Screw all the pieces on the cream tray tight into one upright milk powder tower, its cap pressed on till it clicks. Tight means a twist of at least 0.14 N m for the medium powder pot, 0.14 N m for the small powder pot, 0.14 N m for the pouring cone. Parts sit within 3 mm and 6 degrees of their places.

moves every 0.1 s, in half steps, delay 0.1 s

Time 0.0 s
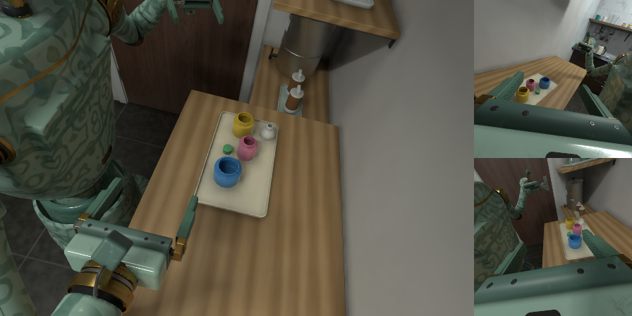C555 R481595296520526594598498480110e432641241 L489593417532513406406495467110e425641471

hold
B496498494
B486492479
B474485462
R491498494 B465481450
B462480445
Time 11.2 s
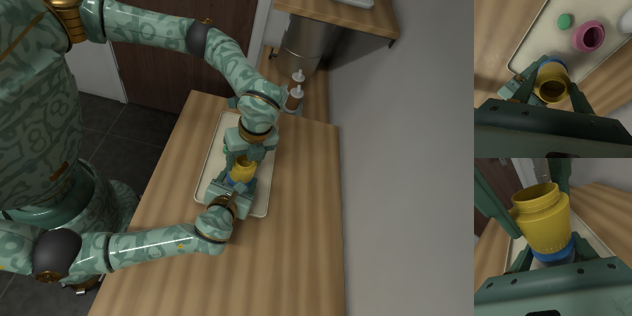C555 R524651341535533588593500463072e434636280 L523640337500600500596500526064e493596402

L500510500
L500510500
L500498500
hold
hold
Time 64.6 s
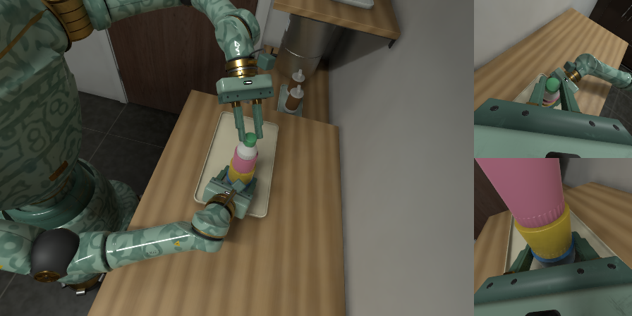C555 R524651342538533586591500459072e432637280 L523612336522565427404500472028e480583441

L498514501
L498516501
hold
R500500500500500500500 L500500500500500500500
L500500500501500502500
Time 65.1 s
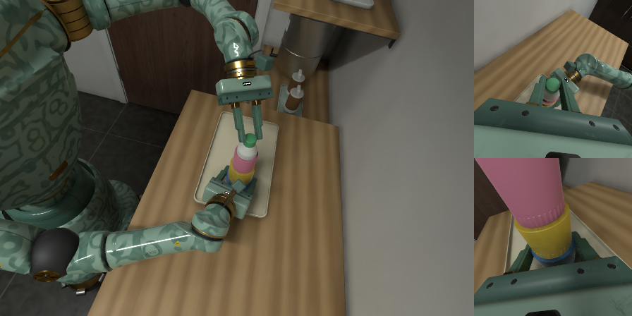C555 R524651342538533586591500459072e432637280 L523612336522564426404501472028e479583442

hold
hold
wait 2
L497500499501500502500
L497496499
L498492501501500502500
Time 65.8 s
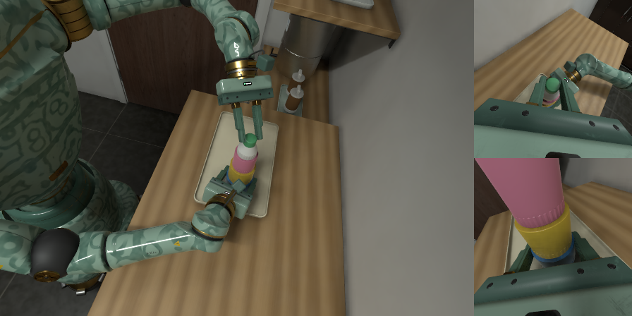C555 R524651342538533586591500459072e432637280 L523612336522564427404500472028e480583441

hold
L497500499
R497500499 L497500499
hold
hold
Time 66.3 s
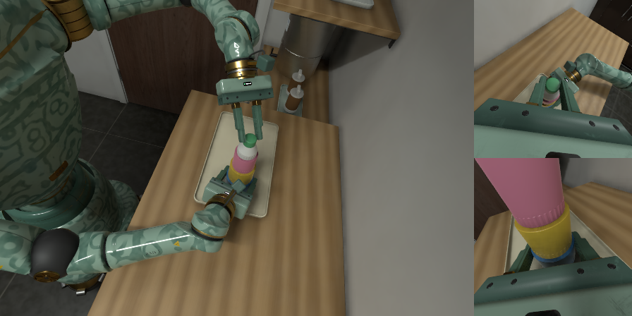C555 R524651342539533586591500459072e432637280 L523612336522565427404500472028e480583441

hold
hold
R500498500500500500524 L500498500500500500518
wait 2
R498498501
R495496496 L496496505
R489492483 L493486516
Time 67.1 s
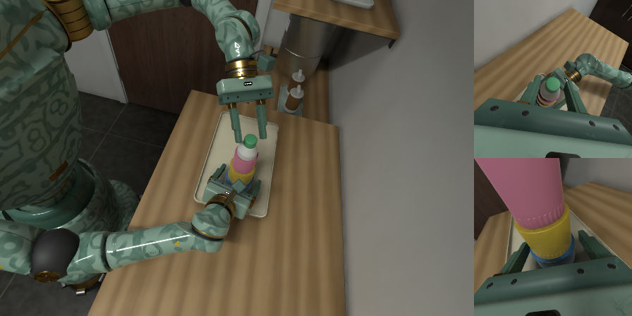C555 R524651341538533586591500459096e432638280 L523612336522565427404500472046e480583441

R483486466 L488474531
R477478451 L483468548
R475474440498498501500 L479472560
R477470437493498504500 L479484565
R483470442487500506500 L481494564
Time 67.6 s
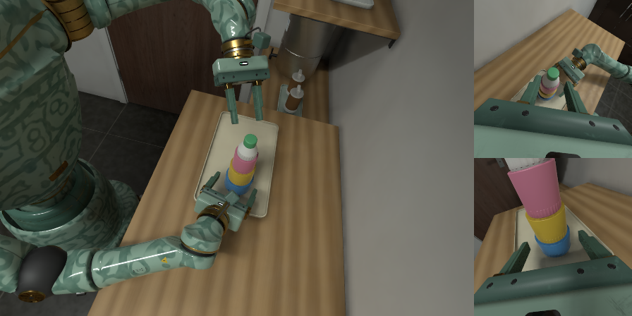C555 R519646329538535586591500459096e428640268 L519605348522565427404500472046e471582452

R488472451485500507500e503482463 L483500555
R494476459487500506500 L485502544
R495482470490500506500 L489502532
R497488480493500504500 L494502520
hold
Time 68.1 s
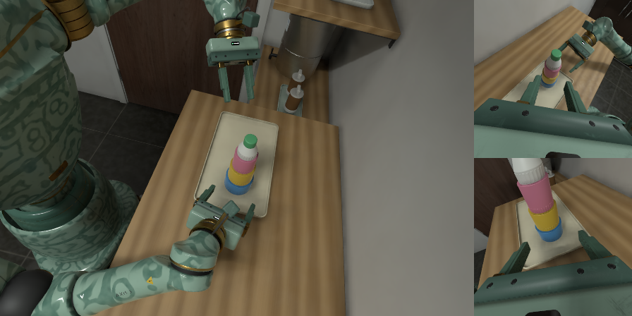C555 R517640318536547581591500459096e429635260 L516605360522565427404500472046e463584459

hold
hold
hold
L498498501
R499498503
hold
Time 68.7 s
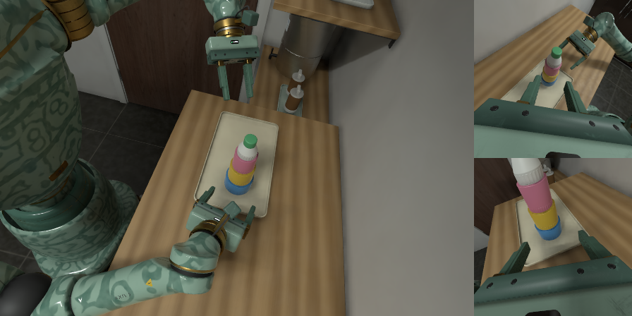C555 R517640317536547580591500459096e429635260 L516606361522565427404500472046e463584459

hold
hold
hold
hold
hold
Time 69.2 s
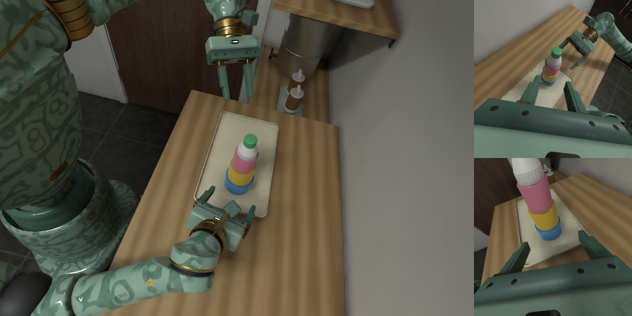C555 R517640318536547580591500459096e429635260 L516605361522565427404500472046e463584459

hold
hold
hold
hold
hold
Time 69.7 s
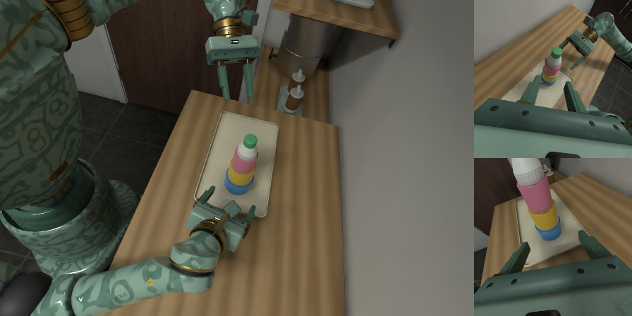C555 R517640317536547580591500459096e429635260 L516605361522565427404500472046e463584459

done
